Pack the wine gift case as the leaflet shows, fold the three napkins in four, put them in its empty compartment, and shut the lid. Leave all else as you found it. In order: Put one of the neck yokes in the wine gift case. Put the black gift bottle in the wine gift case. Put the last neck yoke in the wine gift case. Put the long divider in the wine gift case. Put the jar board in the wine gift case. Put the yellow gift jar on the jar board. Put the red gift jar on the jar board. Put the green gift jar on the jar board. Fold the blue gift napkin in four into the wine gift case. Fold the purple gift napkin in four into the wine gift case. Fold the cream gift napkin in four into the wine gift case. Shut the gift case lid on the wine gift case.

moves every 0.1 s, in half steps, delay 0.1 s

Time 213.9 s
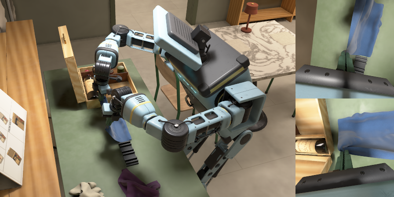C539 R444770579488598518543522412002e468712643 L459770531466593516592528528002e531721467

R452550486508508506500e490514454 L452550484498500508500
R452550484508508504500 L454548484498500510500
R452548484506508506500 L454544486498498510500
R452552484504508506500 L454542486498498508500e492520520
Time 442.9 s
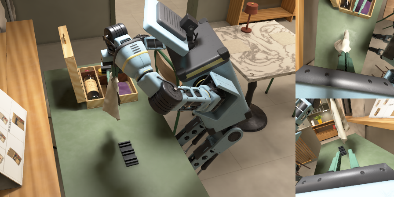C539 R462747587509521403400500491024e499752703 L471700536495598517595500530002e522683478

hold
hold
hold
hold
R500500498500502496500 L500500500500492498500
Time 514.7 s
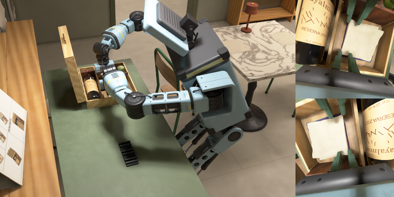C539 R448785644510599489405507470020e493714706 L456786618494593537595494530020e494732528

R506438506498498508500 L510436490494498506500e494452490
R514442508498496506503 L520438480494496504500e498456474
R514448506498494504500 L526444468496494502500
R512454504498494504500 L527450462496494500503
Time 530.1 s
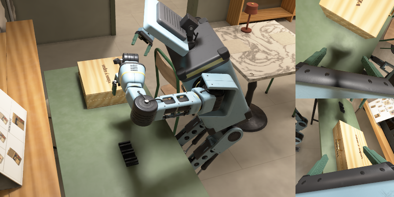C539 R494754684464552423436426480110e591732729 L479753579486596523585500553110e503710491

hold
hold
hold
hold
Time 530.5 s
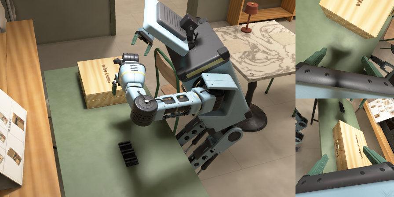C539 R494754684464552423436426480110e591732729 L479753579486596523585500553110e503710491

hold
hold
hold
hold
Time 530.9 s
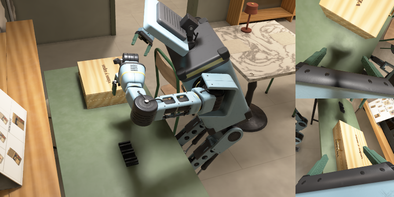C539 R494754684464552423436426480110e591732729 L479753579486596523585500553110e503710491

done
